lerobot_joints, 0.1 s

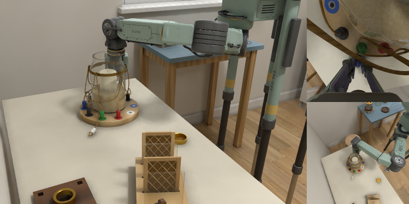R joints -49 105 90 114 76 84 38, 667 -75 22, 0 -1 -100, 98 -21 0, 13. Torso joints 582. Base. Camera 965 988 522, -35 -83 -44, -92 38 2
{"j1.pos": -48.5, "j2.pos": 105.2, "j3.pos": 89.6, "j4.pos": 113.9, "j5.pos": 75.8, "j6.pos": 84.0, "j7.pos": 37.6, "grip.pos": 11, "t1.pos": 581.8, "forward.pos": 0.0, "left.pos": 0.0, "turn_left.pos": 0.0}

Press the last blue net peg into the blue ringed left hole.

{"j1.pos": -48.5, "j2.pos": 105.2, "j3.pos": 89.5, "j4.pos": 114.0, "j5.pos": 75.8, "j6.pos": 84.0, "j7.pos": 37.6, "grip.pos": 11, "t1.pos": 581.8, "forward.pos": 0.0, "left.pos": 0.2, "turn_left.pos": 0.0}
